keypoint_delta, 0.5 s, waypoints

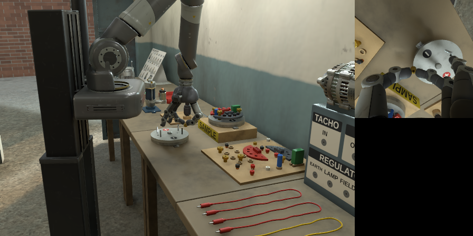R 31 458 1419, -2 100 1, -89 -2 46, 7, tips 0 -17 158, 30 95 176, 0 13 160, -30 95 176. Base. Camera 1353, 0 29 96, 100 1 0

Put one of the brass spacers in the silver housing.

R396506510495500498511501496t500505498i500499501m500493497r500500500 B500500500
